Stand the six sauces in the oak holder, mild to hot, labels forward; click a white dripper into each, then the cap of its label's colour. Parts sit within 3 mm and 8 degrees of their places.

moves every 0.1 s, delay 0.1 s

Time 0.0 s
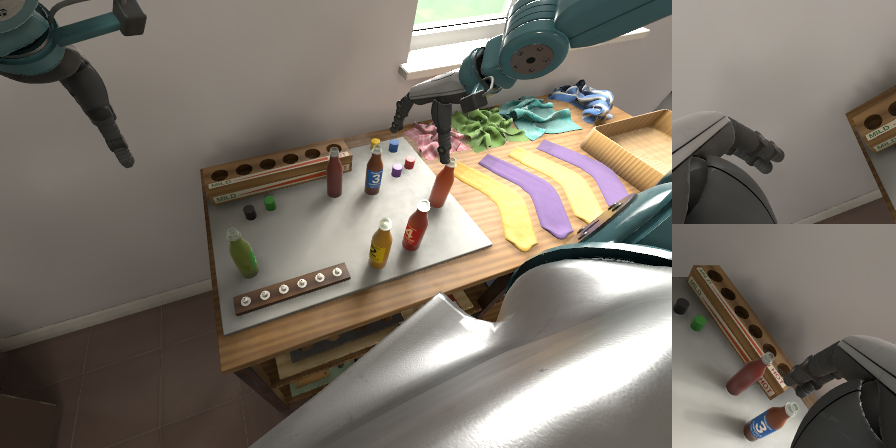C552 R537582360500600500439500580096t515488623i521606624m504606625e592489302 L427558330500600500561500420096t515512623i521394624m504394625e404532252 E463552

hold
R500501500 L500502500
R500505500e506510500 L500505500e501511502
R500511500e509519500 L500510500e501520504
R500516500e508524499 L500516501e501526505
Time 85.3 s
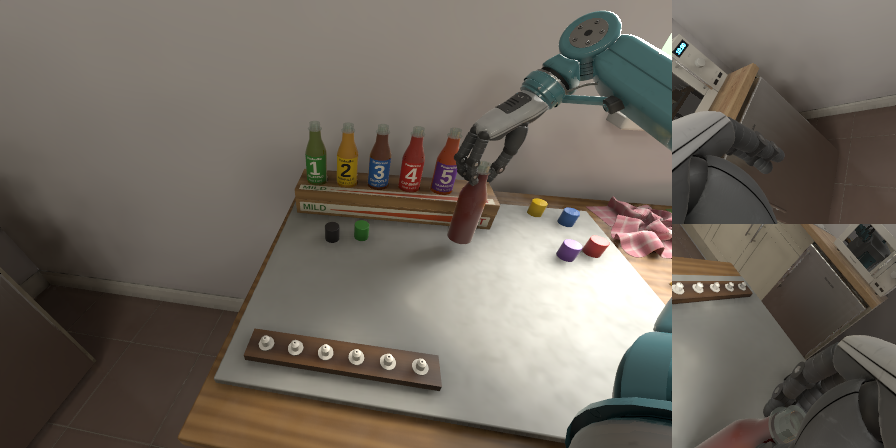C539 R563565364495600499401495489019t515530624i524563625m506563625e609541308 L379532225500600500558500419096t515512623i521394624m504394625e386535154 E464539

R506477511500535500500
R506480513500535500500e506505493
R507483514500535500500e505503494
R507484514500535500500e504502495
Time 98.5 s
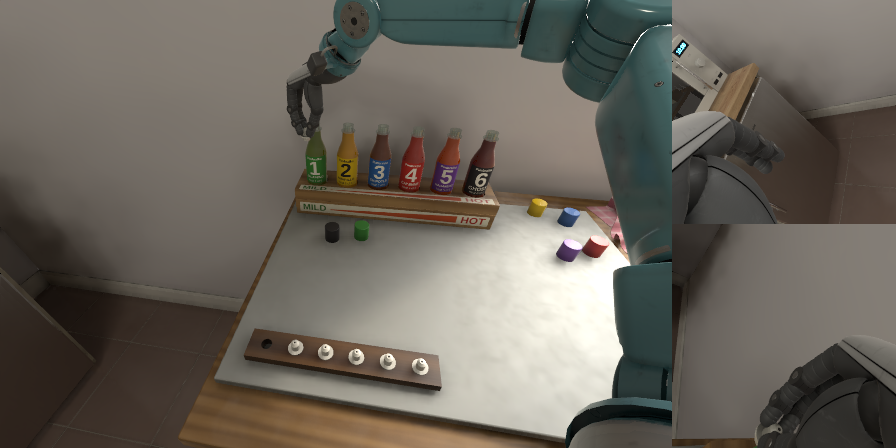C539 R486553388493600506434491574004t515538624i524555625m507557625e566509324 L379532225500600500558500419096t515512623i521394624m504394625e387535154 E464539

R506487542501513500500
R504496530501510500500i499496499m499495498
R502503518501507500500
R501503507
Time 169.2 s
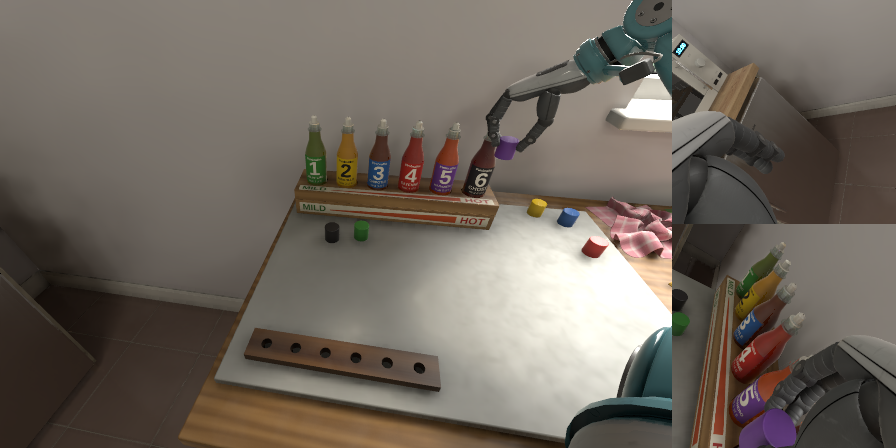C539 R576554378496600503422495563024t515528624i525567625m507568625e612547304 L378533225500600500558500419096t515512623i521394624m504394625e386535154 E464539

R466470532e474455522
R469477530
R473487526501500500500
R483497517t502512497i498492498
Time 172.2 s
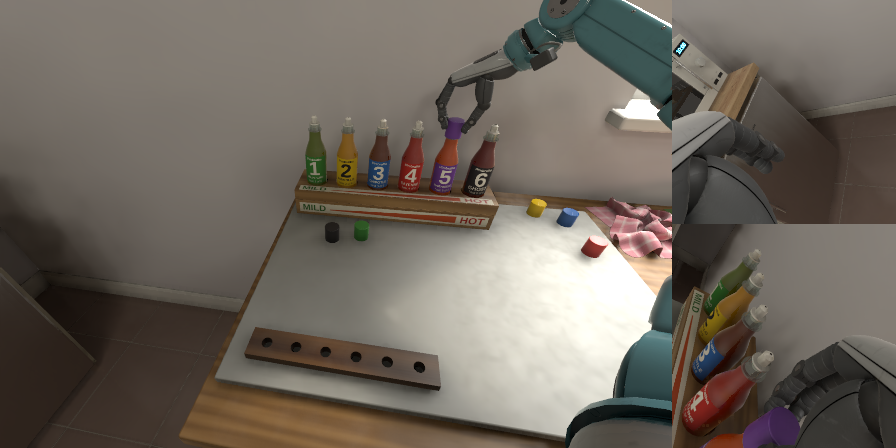C539 R559555394495600505423493563022t514529624i525565625m506567624e601530315 L378533225500600500558500419096t515512623i521394624m504394625e386535155 E464539

R501505500
hold
hold
R501500501t505533486i497483494m500484494
R501495500t504528490i497486496m500487496
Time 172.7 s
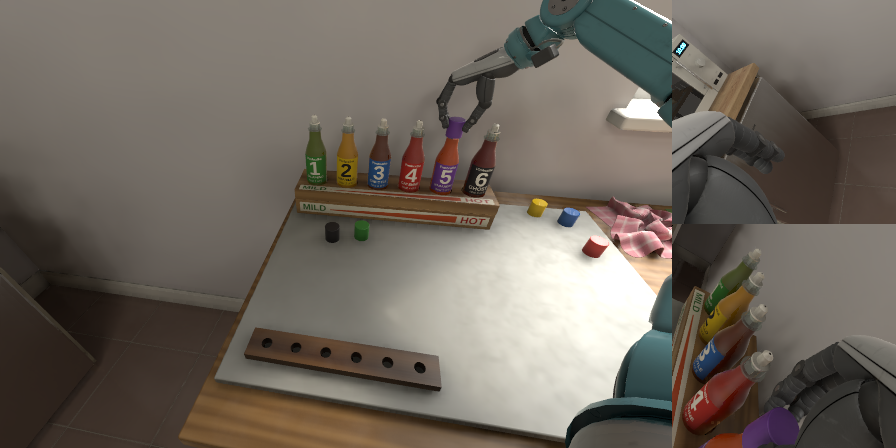C539 R559554394496600504423494563022t514529624i525565625m506567624e601530314 L379532225500600500558500419096t515512623i521394624m504394625e386535154 E464539

R500494500t503524492i497488496m500489496
R499493500t503521493i497489497m500490497
Rt502519494i498490497m500491497
Rt502518494i498491497m500492497
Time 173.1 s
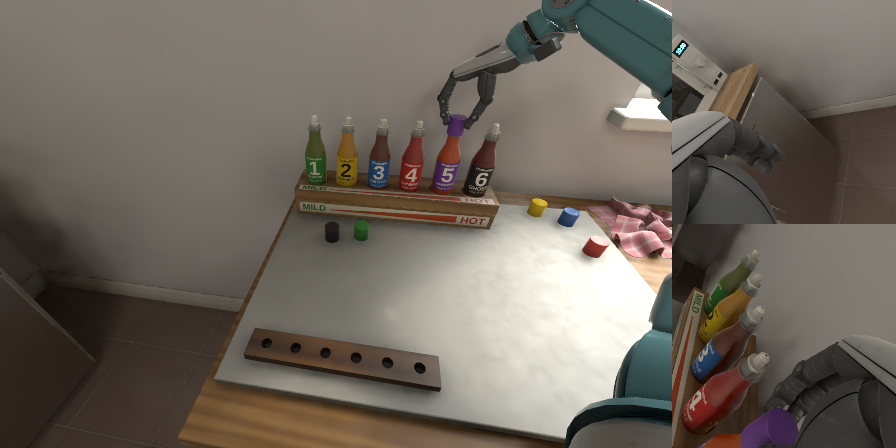C539 R560552394496600503423495563023t515528624i524566625m506567625e600529315 L379532225500600500558500419096t515512623i521394624m504394625e386535154 E464539

Rt502517495
Rt502516496i498492498
Rm500493498
R500501500t502515496i499492498
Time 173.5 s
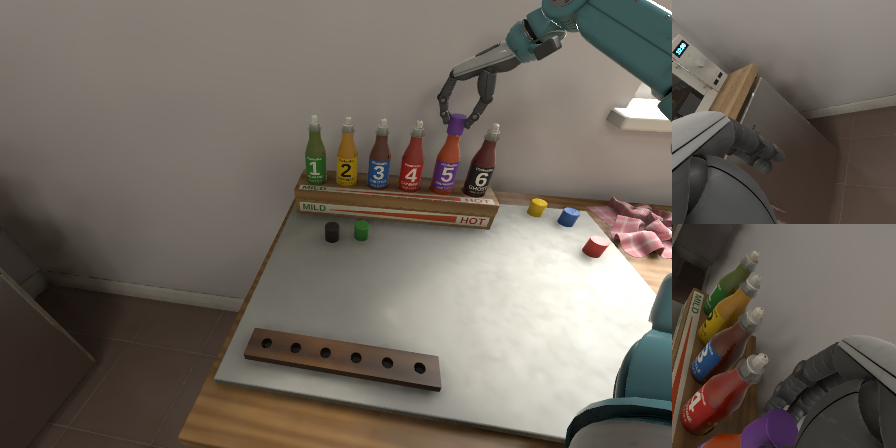C539 R559552394496600503423495563024t515528624i524566625m506567625e600529315 L379532225500600500558500419096t515512623i521394624m504394625e386535154 E464539

R500504500
R500505500t501508498i499496499m500497499
Rt500499500i499500500m500499500
Ri499501500m500501500
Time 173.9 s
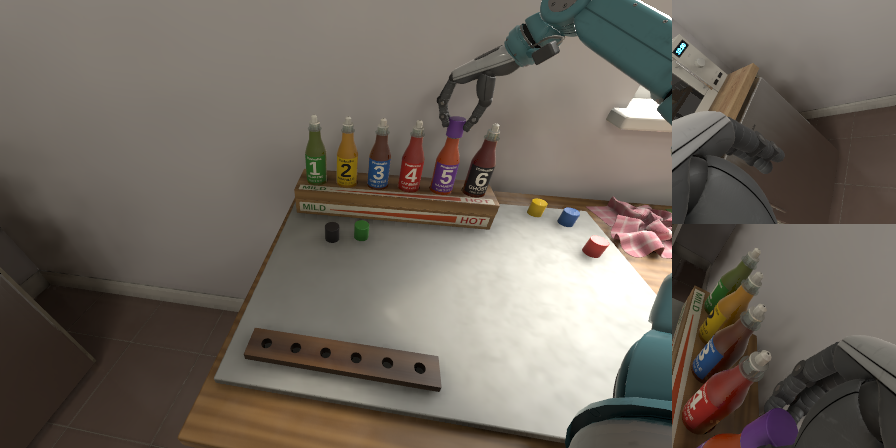C539 R560554394496600503423495563024t515528624i525566625m506567625e600529314 L379532225500600500558500419096t515512623i521394624m504394625e386535154 E464539

Rt500499500i500502500m500502500
R500501500t500499500i500502500m500503500
Rt500498500i500503500m500503500
Rt500493500i500506500m500506500
Rt500493500m501504500
Rt500496500
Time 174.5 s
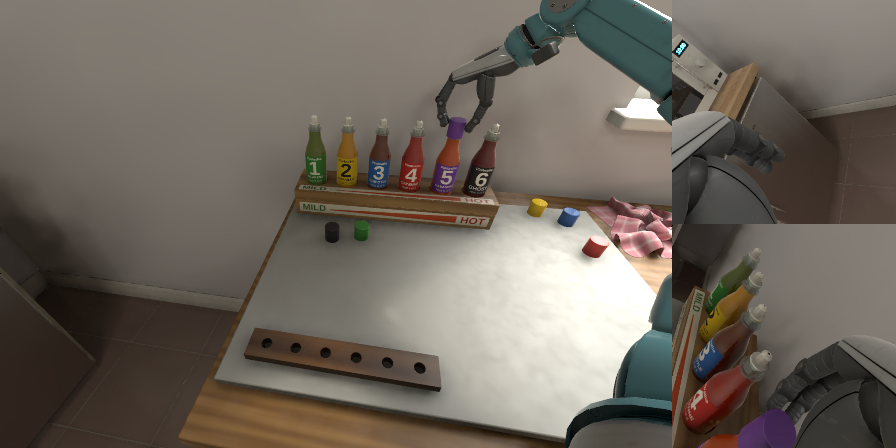C539 R559554394496600504423495563035t515522625i524572626m506573625e600529315 L379532225500600500558500419096t515512623i521394624m504394625e386535154 E464539

Ri500501500
R500496500t501498500i500502500m500502500
R500490500i500502500
R498483498
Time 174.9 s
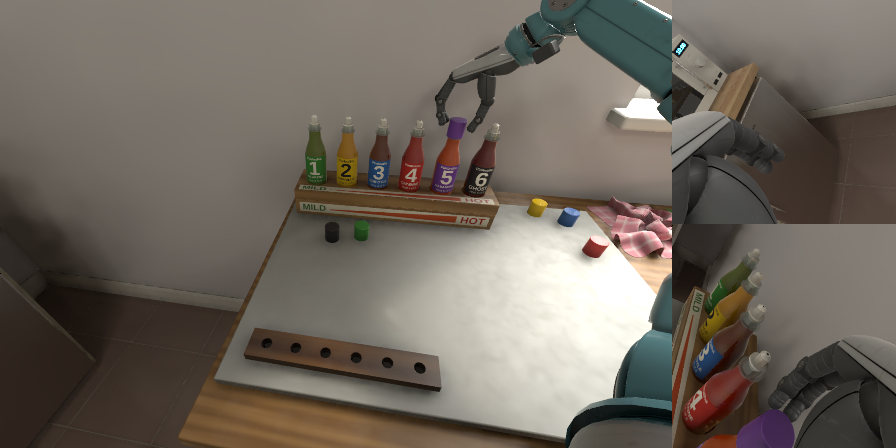C539 R559553394496600503423495563041t515519625i524575626m506575625e600529315 L379532225500600500558500419096t515512623i521394624m504394625e386535154 E464539

R496478495t500499500
R486482488
R472493478500501500500
R462506472
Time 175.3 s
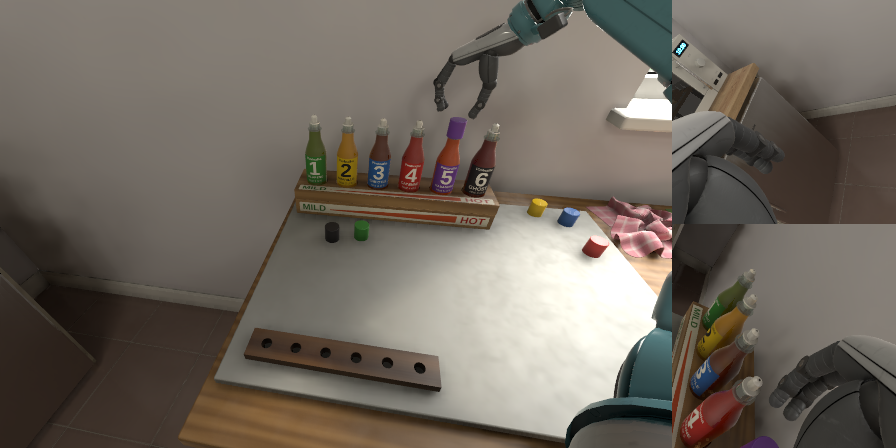C539 R555545390496600504423495563044t515517625i524576626m506576625e599526315 L379532225500600500558500419096t515512623i521394624m504394625e386535154 E464539

R457515472500501500500
R455523475500502500500
R455528478
R455531481499503501500
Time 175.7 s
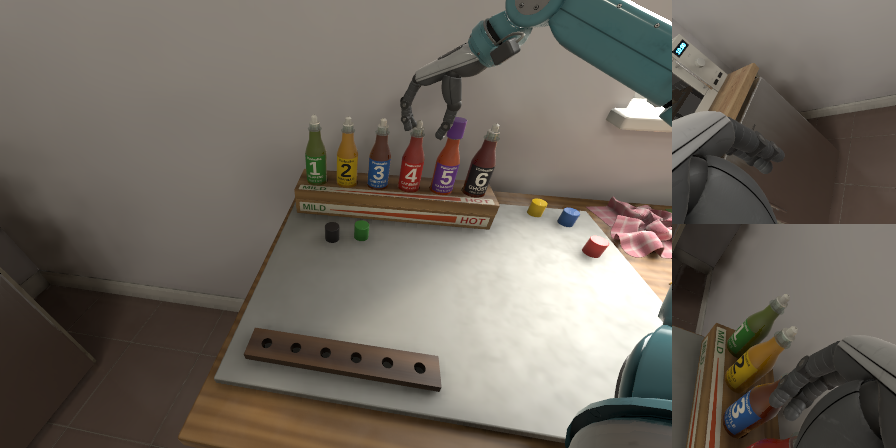C539 R537553379497600504424495565044t515517625i524576626m506576625e603530312 L379532225500600500558500419096t515512623i521394624m504394625e386535154 E464539

R456534483499503501500e493501507
R457536485500504501500e490500509
R458538488500504501500e487498511
R459539491500504501500
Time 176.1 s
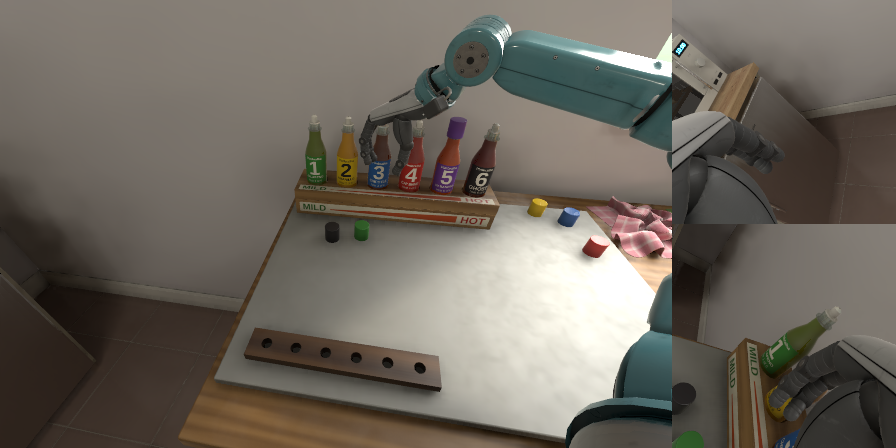C539 R519567372497600504428495569044t515517625i524576626m506576625e600530315 L379532225500600500558500419096t515512623i521394624m504394625e386535154 E464539

R460541493500504500500
R463541496500505500500
R468540498500505501500
R476535500500504501500
